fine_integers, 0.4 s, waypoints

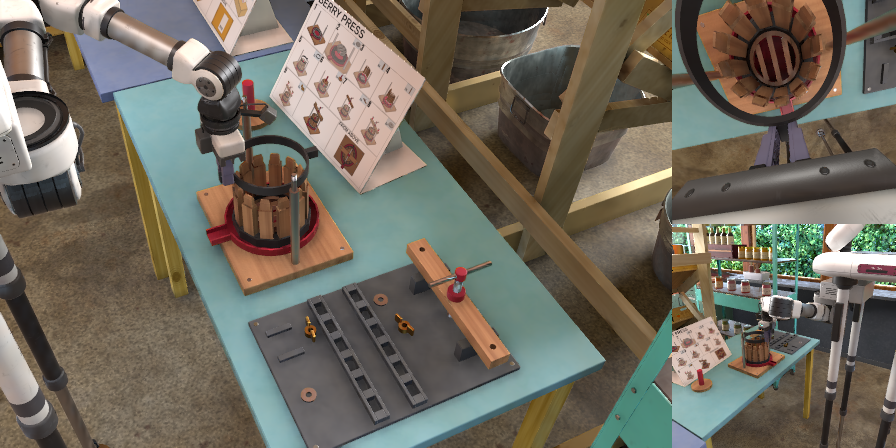R 548 97 174, -1 1 -100, 0 -100 -1, 13. Base. Camera 276 -909 1135, 31 61 -73, 91 -42 3
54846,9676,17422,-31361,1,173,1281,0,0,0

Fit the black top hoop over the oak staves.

54846,9676,16422,-31381,11,-9,20,-68,10,-3
